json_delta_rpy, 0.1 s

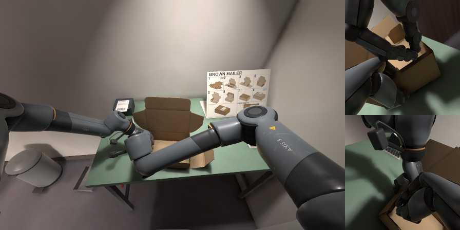R 452 135 95, -6 0 -100, 99 13 -6, 0, tips 16 37 123, 24 48 123, 6 49 124, -13 51 121. L 518 141 28, 0 0 -100, 3 100 0, 5, tips 16 -37 123, 24 -58 124, 6 -60 124, -14 -61 121. Base. Head -1 45. Camera 131 -2 654, 71 -1 -70, -1 -100 0

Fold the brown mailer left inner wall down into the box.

{"right": {"position": {"x": 0.1, "y": 0.0, "z": 5.8}}, "left": {"position": {"x": 0.3, "y": 0.1, "z": -0.3}, "grip": 0.00}}
